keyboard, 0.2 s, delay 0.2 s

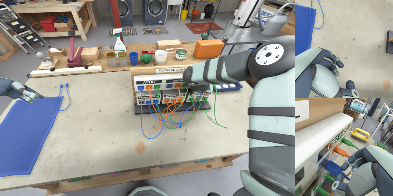R 289 480 480, -5 87 49, 100 0 9, 4, tips 14 26 91, 15 48 92, 6 38 52, -9 37 47. L -373 329 287, 81 57 -10, 44 -72 -54, 19, tips 14 -17 90, 14 -62 91, 5 -36 63, -9 -34 55. Base. Head -7 49. Camera 677, 0 75 66, 100 0 0

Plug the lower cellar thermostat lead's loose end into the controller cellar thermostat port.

R> z3 thumb 0 -1 0 index 0 1 0
